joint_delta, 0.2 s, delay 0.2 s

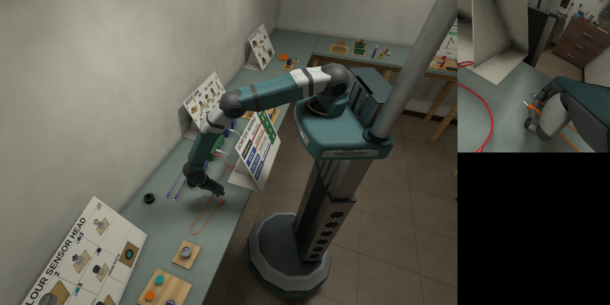R joints -6 94 62 51 -143, 480 10 37, 9 -36 -93, -89 39 -24, 0, tips 17 35 105, 19 55 107, 6 45 63. Torso joints 943. Base. Camera 430 766 1043, -2 -72 -70, -100 3 0

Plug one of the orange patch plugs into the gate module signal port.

R517462557414862500t504520488i505480485m500500500 B500500500
